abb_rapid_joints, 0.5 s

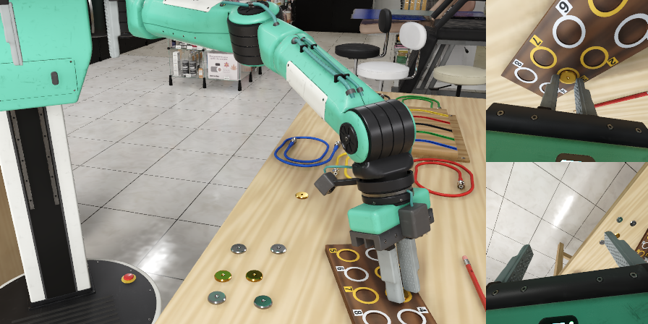R joints 111 5 -89 77 -70 98 -107, 573 78 311, 0 0 -100, 0 100 0, 110. L joints 88 28 -107 33 98 -60 20, 867 428 27, 32 7 -94, -23 97 0, 24. Torso joints 577. Camera 1243 32 423, -84 37 -40, 41 91 0
T_ROB_R: MoveAbsJ [111.5,5.4,-88.6,76.7,-70.0,98.0,-107.0], vmax, fine, tool0;
T_ROB_R: g_MoveTo 110.0;
T_ROB_L: MoveAbsJ [87.9,27.8,-107.5,33.4,97.8,-59.9,20.0], vmax, fine, tool0;
T_ROB_L: g_MoveTo 23.6;
Set_torso [576.7];

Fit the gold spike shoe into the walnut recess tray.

T_ROB_L: MoveAbsJ [87.9,28.0,-107.5,33.7,97.8,-60.0,20.2], vmax, fine, tool0;
T_ROB_L: g_MoveTo 41.6;
